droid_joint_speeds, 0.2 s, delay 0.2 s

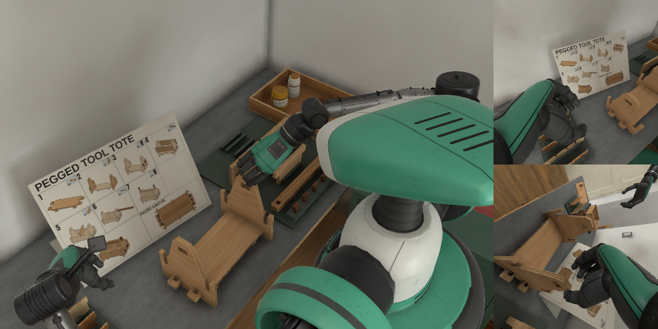R joints 39 83 -47 131 87 -40 -59, 409 -189 226, 55 -2 -84, -1 100 -3, 34, tips 15 20 125, 20 76 127, 4 62 121, -12 65 120, -28 70 109. L joints 21 40 13 113 75 -96 16, 438 269 317, -13 -48 -87, -97 26 1, 34, tips 15 -23 124, 21 -71 125, 4 -71 125, -12 -72 122, -27 -74 109. Torso joints 356. Base. Camera -97 543 1131, 42 -58 -70, -81 -59 0

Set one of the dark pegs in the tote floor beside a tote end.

[0.00, 0.00, 0.00, 0.00, 0.00, 0.00, 0.00, 0.26, 0.000, -0.010, -0.003, 0.001, 0.010, -0.002, 0.000, 0.000, -0.019, 0.004, -0.001, -0.058, -0.003, 0.000, -0.077, 0.00, 0.00, 0.00, 0.00, 0.00, 0.00, 0.00, 0.65, 0.000, 0.000, 0.000, 0.000, 0.000, 0.000, 0.000, 0.000, 0.000, 0.000, 0.000, 0.000, 0.000, 0.000, 0.000, 0.000, 0.000, 0.000, 0.00]
